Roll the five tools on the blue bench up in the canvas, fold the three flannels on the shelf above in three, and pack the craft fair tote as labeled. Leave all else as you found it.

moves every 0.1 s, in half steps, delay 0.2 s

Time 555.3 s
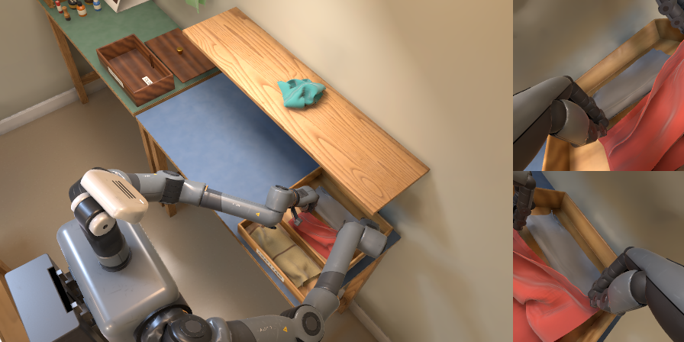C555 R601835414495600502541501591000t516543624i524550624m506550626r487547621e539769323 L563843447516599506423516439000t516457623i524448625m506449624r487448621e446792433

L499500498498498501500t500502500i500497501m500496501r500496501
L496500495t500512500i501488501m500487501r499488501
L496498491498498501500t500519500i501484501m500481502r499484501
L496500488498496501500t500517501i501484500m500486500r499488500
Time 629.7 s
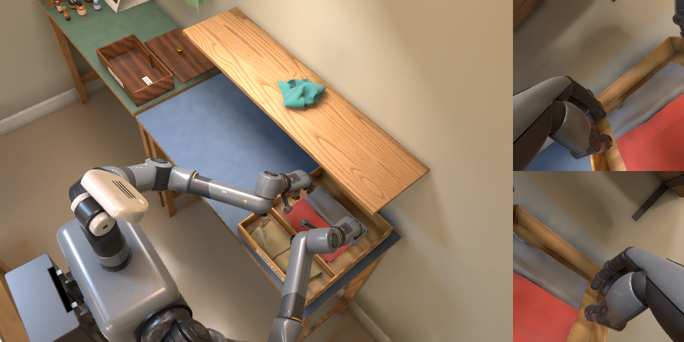C555 R587824412518597515576477561024t517526624i525567625m506567625r486567621e525792307 L556824452519597514422524443024t517474624i525433625m506433625r486433621e437789442

R467480477505500494500 L459480486504500495500i501490500r499490500
R457474473505498494500 L451474482506500491500
R451470469507498492500 L444472480506500491500e446506511
R453470468506498491500 L443470481507500492500e444502512
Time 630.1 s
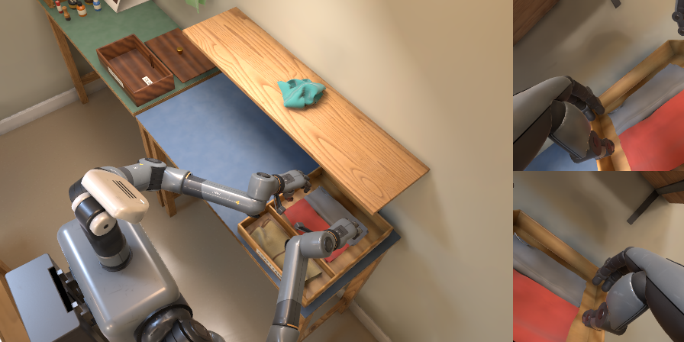C555 R582821409521596518575472560043t517517624i526577625m506577625r485577621e523794303 L550821450523596516422528444042t517483624i526423625m506423625r485423621e432791443

R453466471506498491500 L442466484507500492500e444502510
R455460474507498492500 L443462488504500492500e446500508
R458450484508496494500 L448450497505500494500e451492512
R465442494505496494500 L453442508504500495500e459484516
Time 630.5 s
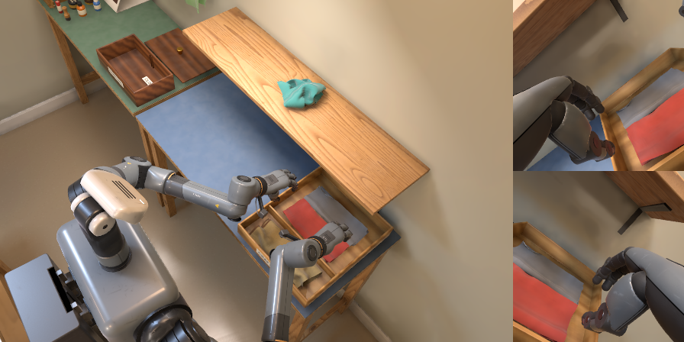C555 R572814403527593523572464560045t517516624i526578625m506578625r485578621e519797293 L538814446529593521425536445045t517484624i526422625m506422625r485422621e420792445

R468436501504494495500 L456436515504500495500e462480519
R470430507505494494500e516488501 L459432521504500495500e465476519
R470428507505494494500 L460430523505498496500e467474520
R472428506505494494500 L461428522505500496500e469472519
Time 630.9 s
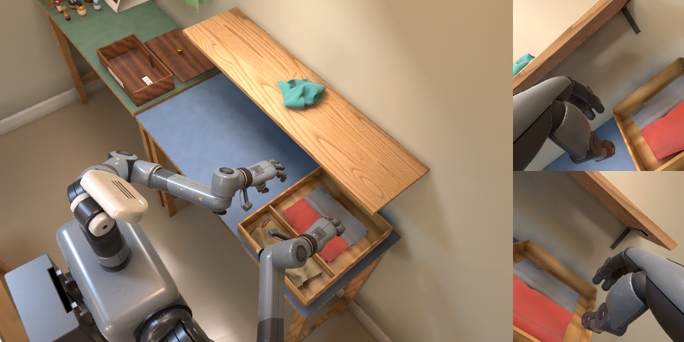C555 R565801401531591528568459561045t517516624i526578625m506578625r485578621e518797289 L528801448534591524426541447045t517484624i526422625m506422625r485422621e410789449

R472430506506494495500 L461430522502500496500e468470517
R472428509506494495500 L461428525502500496500e468468517
R472426516505492496500 L465426529e472466519
R475424524503490498500 L468426537e477464520
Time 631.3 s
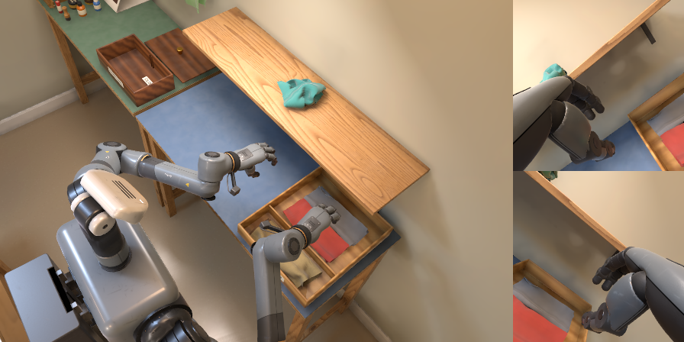C555 R559785403534588533563453562045t517516624i526578625m506578625r485578621e521795291 L519785453537589526428545447045t517484624i526422625m506422625r485422621e403783453

R479428531502490499500 L477428543e485462519
R482430536500490500500 L482432546498498501500e492462519
R485432539500490500500 L485434546498498504500
R485434539500490500500 L483434548
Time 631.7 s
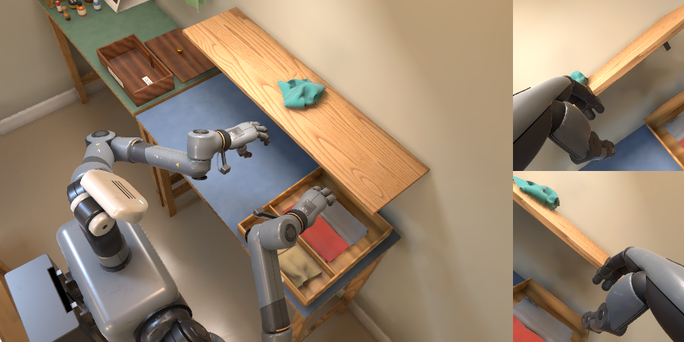C555 R553770409533587537558450565045t517516624i526578625m506578625r485578621e527791298 L513769461537589526428545448045t517484624i526422625m506422625r485422621e397775457

R483432538500490500500 L483432548498500504500
R483432538500490500500 L483434548
R485438539500490500500 L487438550498500504500
R487444542500488500500 L493446550496498505500
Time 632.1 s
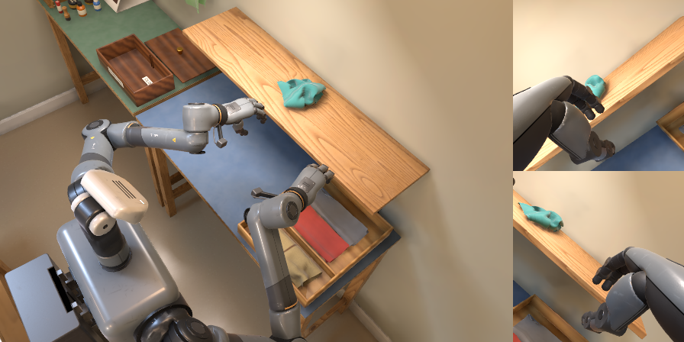C555 R550755417530587539553451569045t517516624i526578625m506578625r485578621e533784311 L509755471534591525427542447045t517484624i526422625m506422625r485422621e397768460

R492452549498488501500 L501458554496498505500
R497460552497488502500 L510472556496498505500
R498466557497488502500 L515480559495498506500
R499468558498488501500 L517484562496498508500
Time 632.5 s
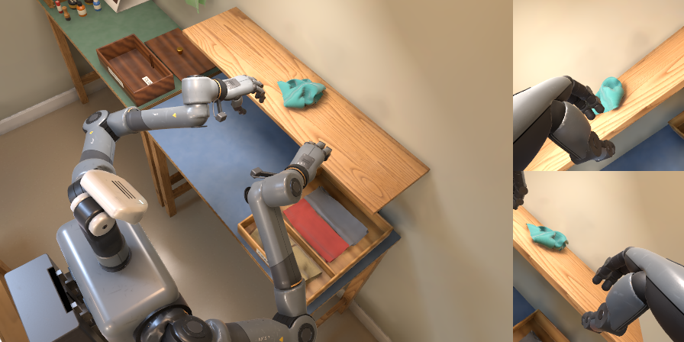C555 R547744427526588540547452574045t517516624i526578625m506578625r485578621e536775322 L508745482531592522426538445045t517484624i526422625m506422625r485422621e399761463

R500468560497488502500 L518484564496496508500
R500470560497488502500 L517484562495496506500
R500474553498490501500 L514486555495498506500
R499480541498492501500 L513490543496498505500
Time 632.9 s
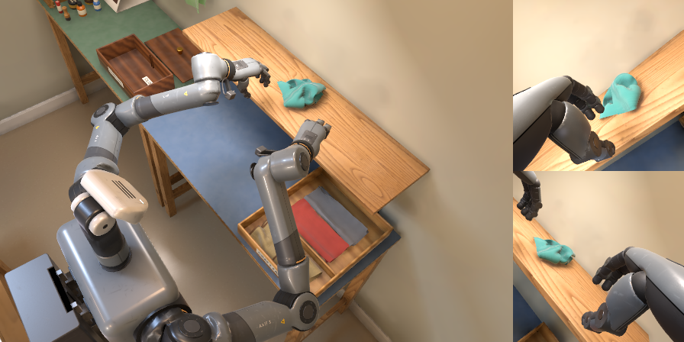C555 R547736441520590540540456580045t517516624i526578625m506578625r485578621e537764336 L512741497525595519425531442045t517484624i526422625m506422625r485422621e408754466

R498486524 L508492527
R498490511500498500500 L504496512
L500496503500500500500
hold
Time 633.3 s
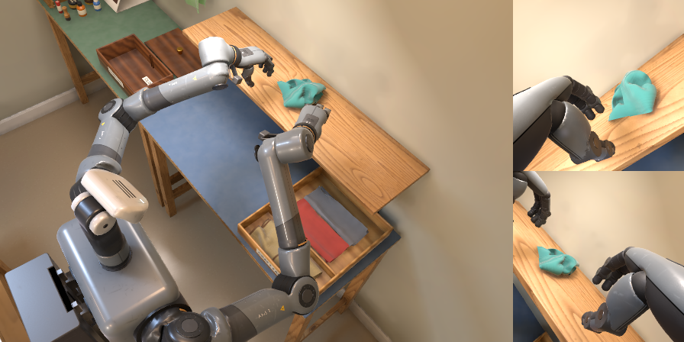C555 R547733448518590539537457582045t517516624i526578625m506578625r485578621e536759340 L514740503522596517424528441045t517484624i526422625m506422625r485422621e412752467

hold
hold
L508504507500504503500
L514510515498508507500
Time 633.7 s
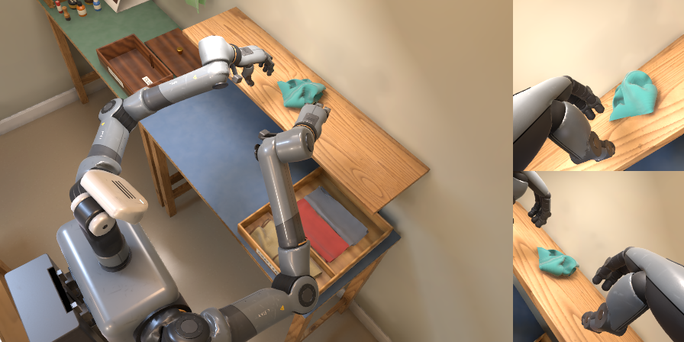C555 R547733448518590539537457582045t517516624i526578625m506578625r485578621e536759341 L514739503522596517424527441045t517484624i526422625m506422625r485422621e412752467

L522518526493514510500
L531524534492520513500
L535526536491522514500
L532526536492520513500
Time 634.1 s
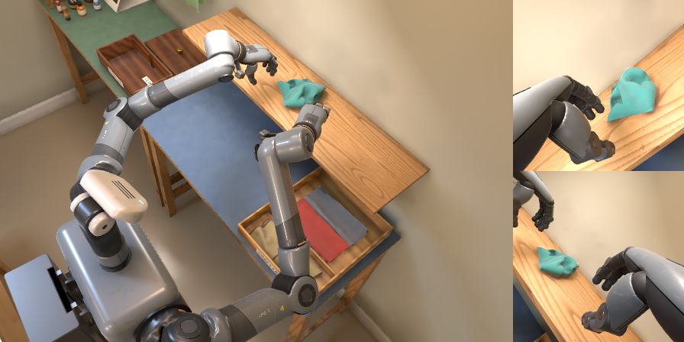C555 R547733448518590539537457582045t517516624i526578625m506578625r485578621e536759340 L518743508516598511417519448045t517484624i526422625m506422625r485422621e419750467

L529524531494520512500
L525526523494518512500
L520524517497514510500
L517524512499512508500
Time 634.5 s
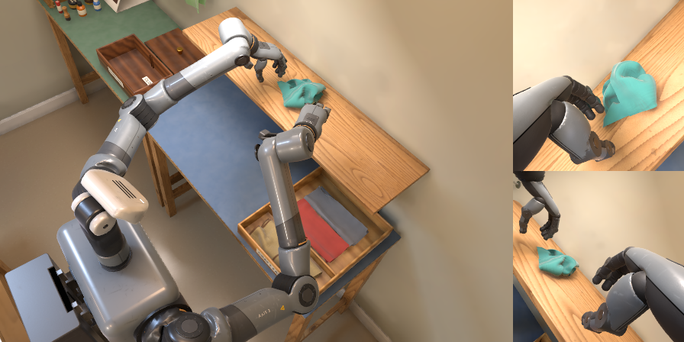C555 R547733448518590539537457582045t517516624i526578625m506578625r485578621e536759340 L524749515507600503409508460045t517484624i526422625m506422625r485422621e430746466

R500500500 L513522510498510507500
L512520509498508504500
L508512507500506503500
L504506502
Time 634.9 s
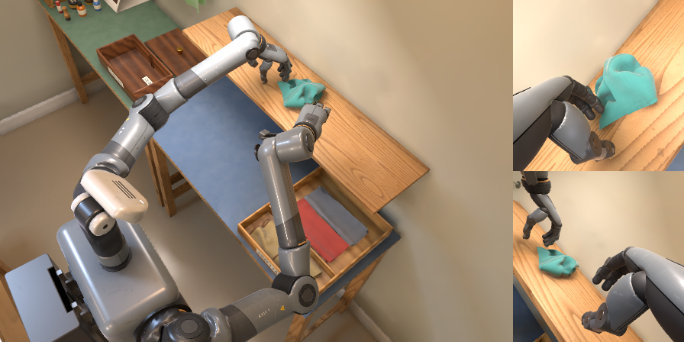C555 R547733448518590539537457582045t517516624i526578625m506578625r485578621e536759340 L527754517503600500405503468045t517484624i526422625m506422625r485422621e437744464

hold
hold
hold
hold
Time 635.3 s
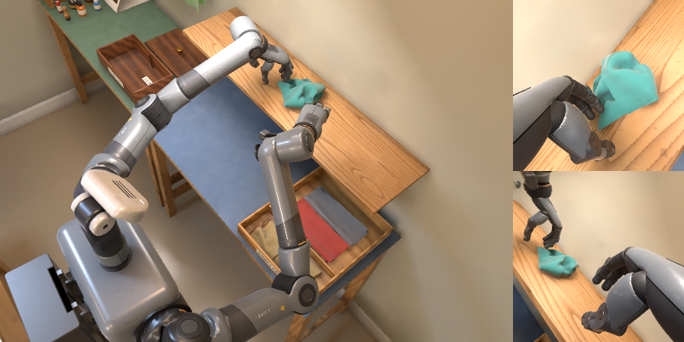C555 R547733448518590539537457582045t517516624i526578625m506578625r485578621e536759340 L528755518502600500405502469045t517484624i526422625m506422625r485422621e438743464

L500502497500500503500
L500508497
L501512494498500504500
L501516494499500506500
L501516494499500506500
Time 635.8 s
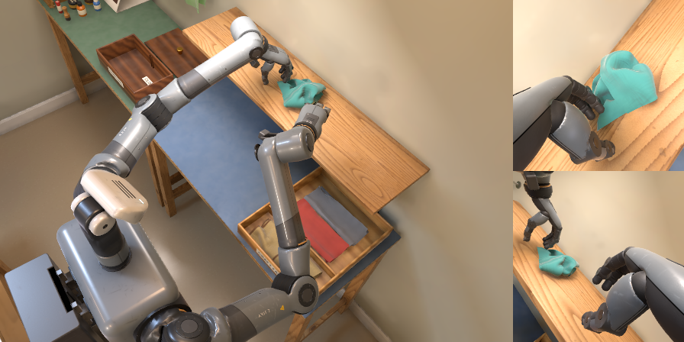C555 R547733448518590539537457582045t517516624i526578625m506578625r485578621e536759340 L528756517500600500405500469045t517484624i526422625m506422625r485422621e438744464

L502518496498500504500
L500514497
L500510497
L499508498
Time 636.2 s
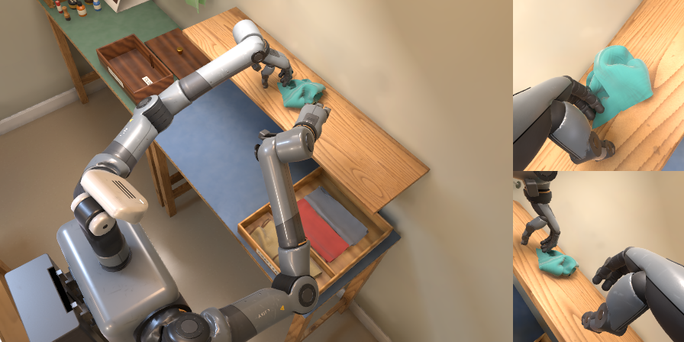C555 R547733448518590539537457582045t517516624i526578625m506578625r485578621e536759340 L528759516497600499405497469045t517484624i526422625m506422625r485422621e439744464

L499506498
L499504498
L500506500
hold
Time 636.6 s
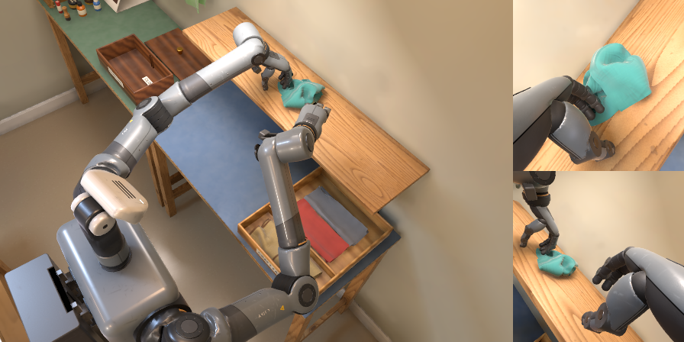C555 R547733448518590539537457582045t517516624i526578625m506578625r485578621e536759340 L528760516497600499405497469045t517484624i526422625m506422625r485422621e438745464

hold
L497504500
L495504496500498503500m500500499
L492504493500492503500
L489504488500488500500
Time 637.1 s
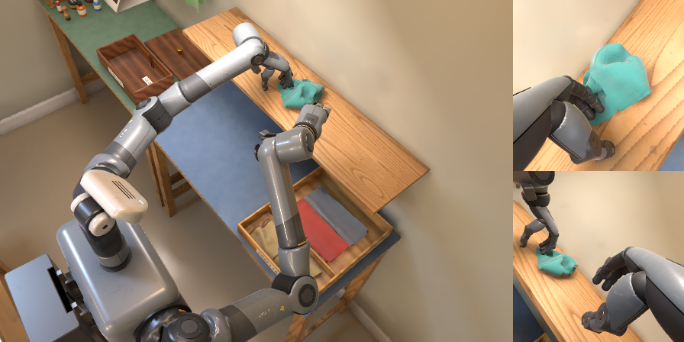C555 R547733448518590539537457582045t517516624i526578625m506578625r485578621e536759340 L528760516498600499405497469045t517484624i526422625m506422625r485422621e438745464

L486504485500486500500
L485504484500484500500
L484504482498484501500m500500501e472508506
L483504480498482501500i500502501e469506506
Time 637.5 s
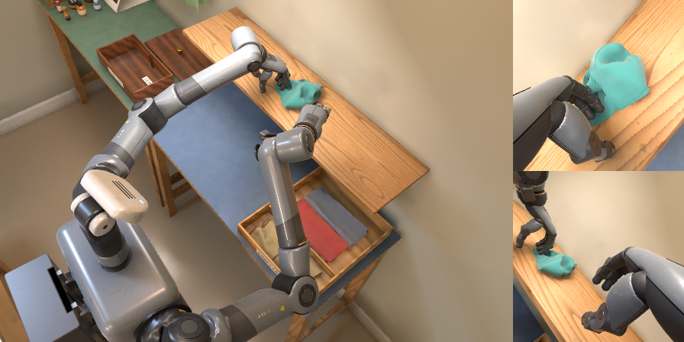C555 R547733448518590539537457582045t517516624i526578625m506578625r485578621e536759340 L525760513498600499409498459046t517484624i526421625m506422624r485422621e433749465

L483504480500482500500i500502500
L483504480500480500500
L483504480498480501500
L483504480498482501500i500502500
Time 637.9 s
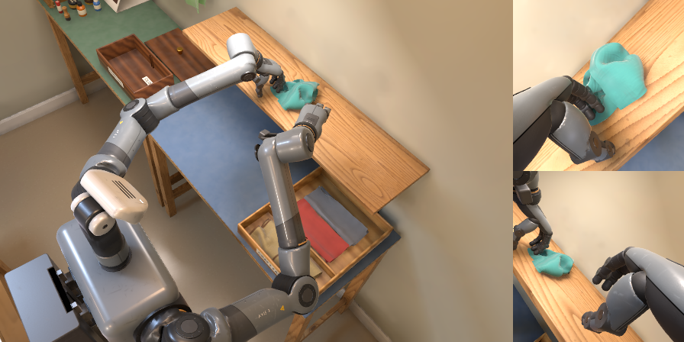C555 R547733448518590539537457582045t517516624i526578625m506578625r485578621e536759340 L522760509499600499414499449046t517484624i526422625m506422625r485422621e428750466

L484504482500482500500
L484504482500482500500
L485504484498484501500
L486504485498486501500
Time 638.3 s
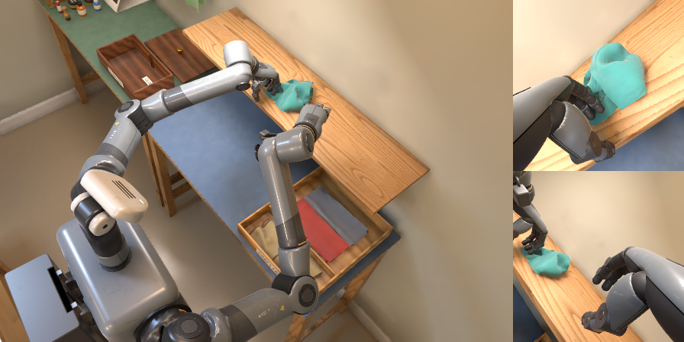C555 R547733448518590539537457582045t517516624i526578625m506578625r485578621e536759340 L519760505499600499422499437045t517484624i526422625m506422625r485422621e423752466

L493504490500490503500
L496504495
hold
Li500501500
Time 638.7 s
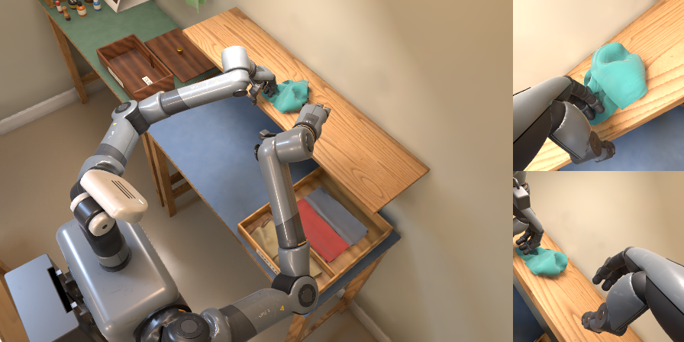C555 R547733448518590539537457582045t517516624i526578625m506578625r485578621e536759340 L517760503499600499428499431045t517484624i526422625m506422625r485422621e421753466

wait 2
L495504496
L492504493
L488504491
L486504488i500501500
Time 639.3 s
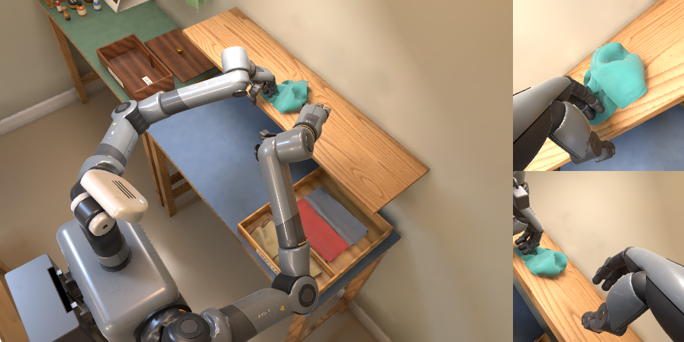C555 R547733448518590539537457582045t517516624i526578625m506578625r485578621e536759340 L516760502499600499428499431045t517484624i526422625m506422625r485422621e421753466

L483504488
L483504488500500500500
L484504489502500496500
L488502491505500494500
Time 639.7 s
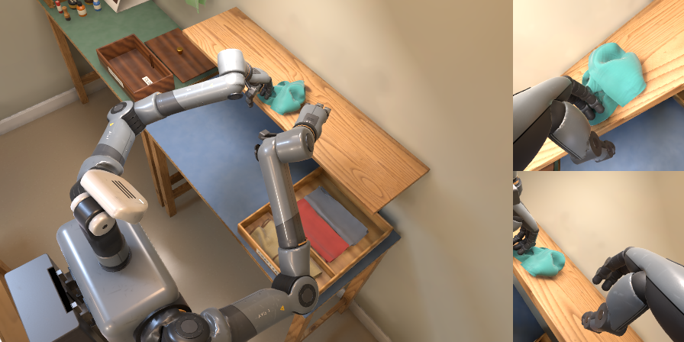C555 R547733448518590539537457582045t517516624i526578625m506578625r485578621e536759340 L514760500499600499428499431045t517484624i526422625m506422625r485422621e418753466

L492500493508502491500
L495498496512502489500
L496500498515502484500
L498502497517502480500i500499500
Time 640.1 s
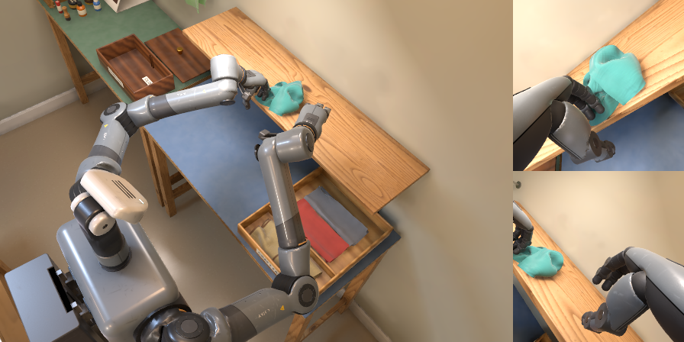C555 R547733448518590539537457582045t517516624i526578625m506578625r485578621e536759340 L512760498505600505428507431045t517484624i526423625m506422625r485422621e412755466

L498504497519502478500
L499508498520502477500
L499510498522502476500
L500510497522502476500
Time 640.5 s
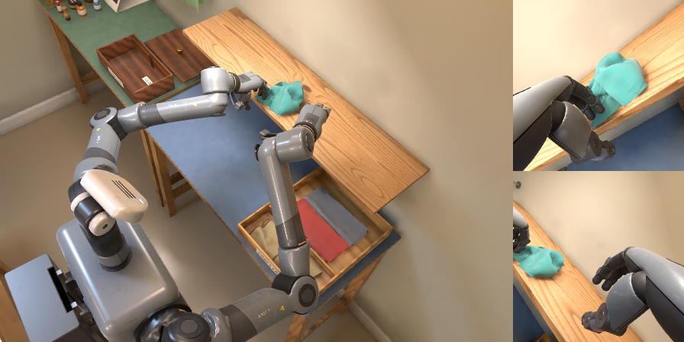C555 R547733448518590539537457582045t517516624i526578625m506578625r485578621e536759340 L512761499520596518429527434045t517484624i526422625m506422625r485422621e404759465

L500508497522500476500e465532481
L500510497520500477500
L502510499520502477500
L503510500520502477500
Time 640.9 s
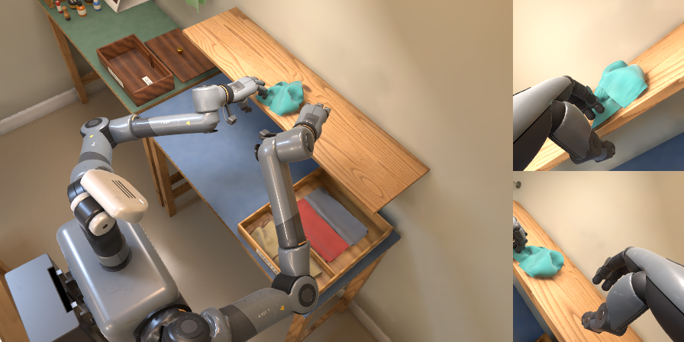C555 R547733448518590539537457582045t517516624i526578625m506578625r485578621e536759340 L512763499538586535437551442045t517484624i526422625m506422625r485422621e395768460

L503510500520502477500
L503510500521502474500
L503510500521502474500
L504510502522500476500
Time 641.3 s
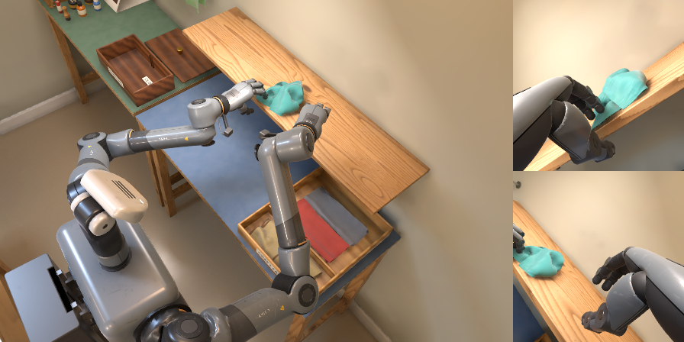C555 R547733448518590539537457582045t517516624i526578625m506578625r485578621e536759340 L513764500553571546447570453045t517484624i526422625m506422625r485422621e392780453

L504510502519500478500
L504510502515500484500
L503506500510500490500
L502504499504500495500
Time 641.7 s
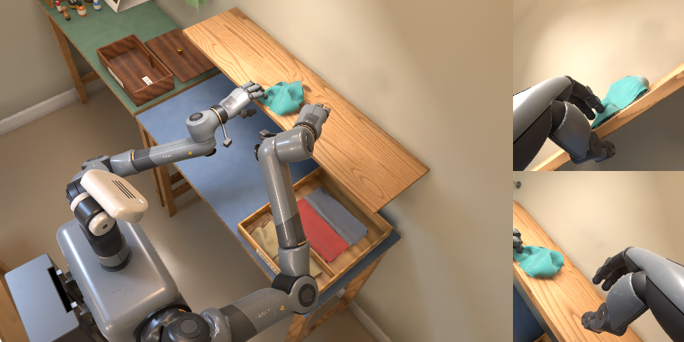C555 R547733448518590539537457582045t517516624i526578625m506578625r485578621e536759340 L514766500562557554457582462045t517484624i526422625m506422625r485422621e394791444

L500500500
hold
hold
hold
hold
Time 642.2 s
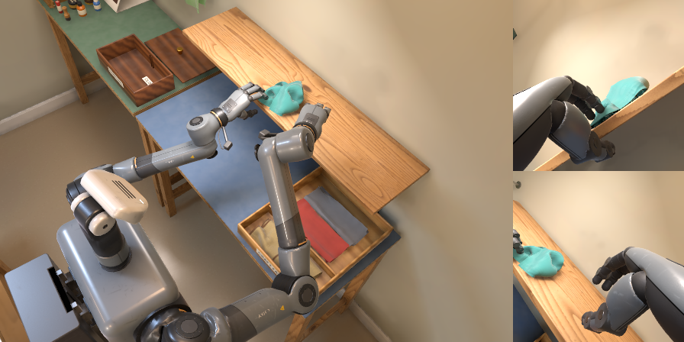C555 R547733448518590539537457582045t517516624i526578625m506578625r485578621e536759340 L514766500564553556460585465045t517484624i526422625m506422625r485422621e396795440

L503502500
L506504501
L506504501
L503506500
L502506499
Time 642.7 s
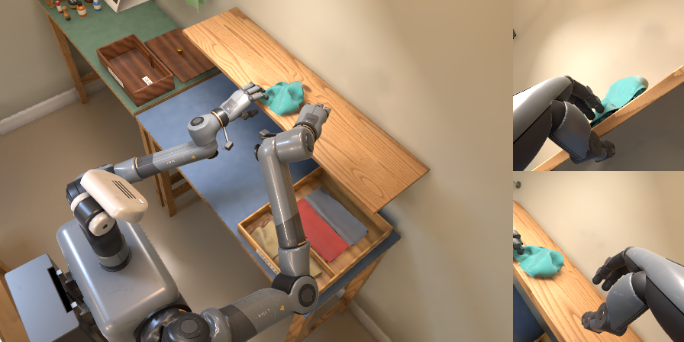C555 R547733448518590539537457582045t517516624i526578625m506578625r485578621e536759340 L515767501564553556460585465045t517484624i526422625m506422625r485422621e396796440

L500508500
L499506498
L496506498
L494504495
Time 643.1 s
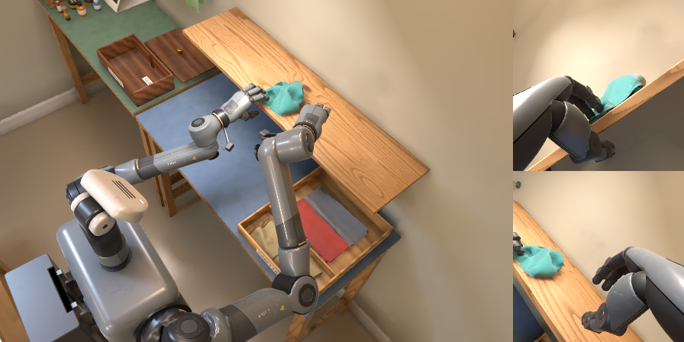C555 R547733448518590539537457582045t517516624i526578625m506578625r485578621e536759340 L515768501564553556460585465045t517484624i526422625m506422625r485422621e397796439

L492502493i500501500e488500497
L491502492m500501499e486498498
L490502493
L491502494i500502500
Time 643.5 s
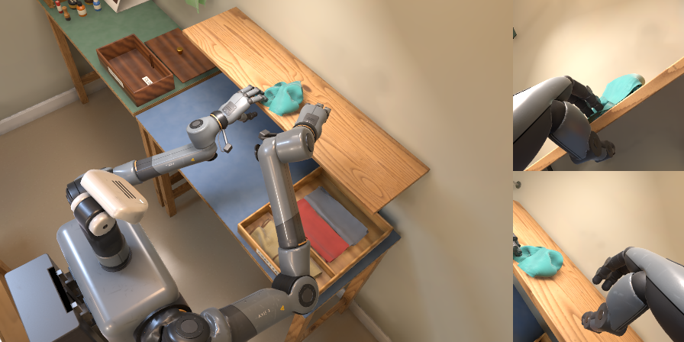C555 R547733448518590539537457582045t517516624i526578625m506578625r485578621e536759340 L514769499564553556460585465046t517484624i526421625m506421625r485422621e395797438

L492502493
L494502495i500503500m500502500
L495502496
hold
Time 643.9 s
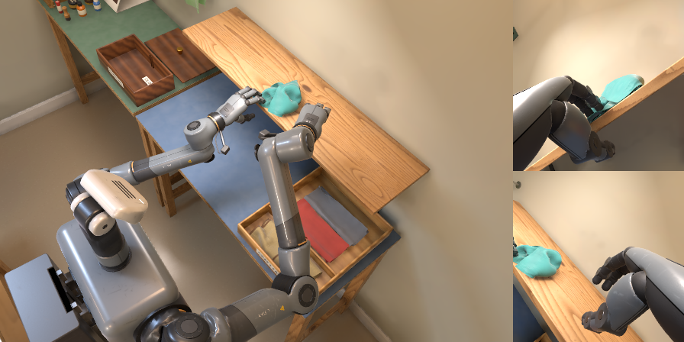C555 R547733448518590539537457582045t517516624i526578625m506578625r485578621e536759340 L512769498564553556460585465047t517484624i526421625m506421624r485422621e393797437

Li500503499
Lm500502499
Li500503499
Li500503500m500502500
Lm500502500
Li500503500
L500502500m500502500
L497502500
Li500503500
hold
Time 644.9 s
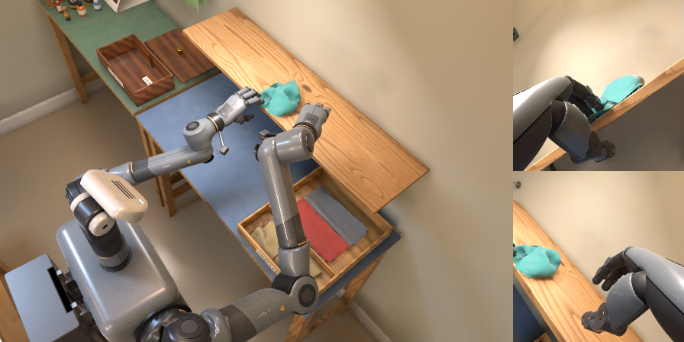C555 R547733448518590539537457582045t517516624i526578625m506578625r485578621e536759340 L512769498564553556460585465045t517484624i526422625m506422624r485422621e393797436

hold
Li500503500
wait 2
L500500500500500500500t500495500i499506500m500506500r500505500
L501498502m500505500
L502496503t500495500m500505500r500505500
L502494503t500495500i499506500m500506500r500505500
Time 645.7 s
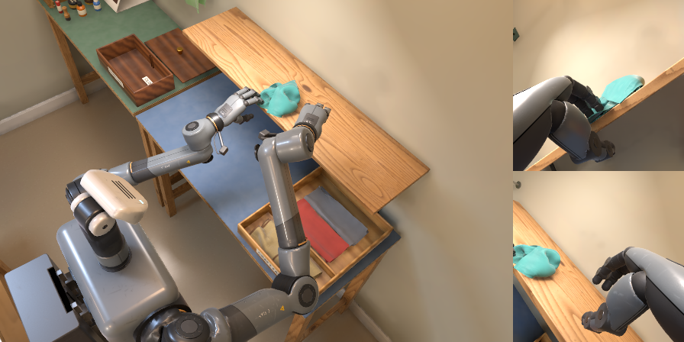C555 R547733448518590539537457582045t517516624i526578625m506578625r485578621e536759340 L511768498564553556460585465042t517482624i526423625m506424625r485424621e392797436

L502492503t500495500i499506500r500505500
L502492503t500495500i499506500m500506500r500505500
L502490503t500495500i499507500m500506500r500505500
L502490503t500495500i499507500m500506500r500505500
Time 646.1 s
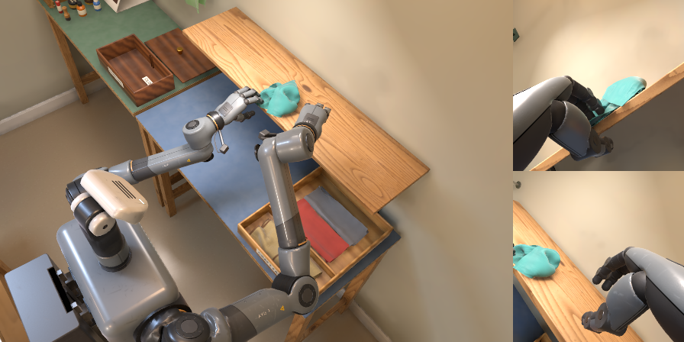C555 R547733448518590539537457582045t517516624i526578625m506578625r485578621e536759340 L512767498564553556460585465030t517476624i526429625m506429625r485430621e393796438

L503490500t500495499i499507499m500506499r500505500
L503490500t500494499i499508499m500506499r500505500
L503488500t500495500i499507500m500506500r500505500
L502490503r500505500
